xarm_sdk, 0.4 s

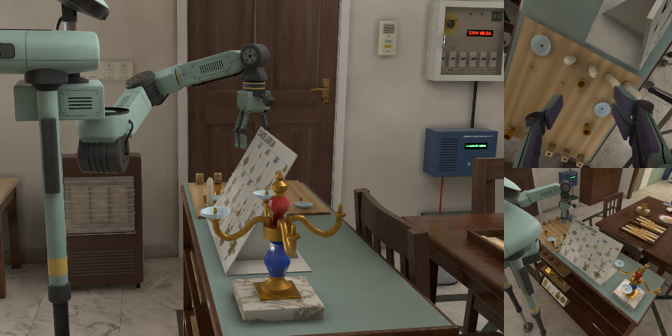R 654 116 208, -1 -1 -100, -94 -34 1, 70. Base. Camera 139 -1622 515, 28 94 -21, 96 -28 2
arm.set_servo_cartesian([654.2, 116.1, 207.8, 179.4, -0.1, -70.4])
arm.set_gripper_position(495)
base.move(0.0, 0.0, 0.0)

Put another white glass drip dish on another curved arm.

arm.set_servo_cartesian([743.2, 146.7, 141.8, 180.1, 0.1, -70.4])
base.move(0.1, 0.0, 0.0)
